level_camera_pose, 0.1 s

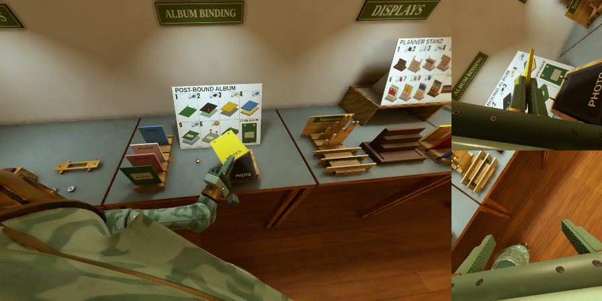R 504 169 -27, 27 90 34, 79 -1 -61, 110. L 20 432 333, 46 -19 87, 31 95 4, 6. Base. Head 26 49. Camera 590, 0 75 66, 100 0 0
R626542243527590534579499439110 L505608333546481587531595504006 B500500500 E500500

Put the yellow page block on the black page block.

L510613331558489581520598499000
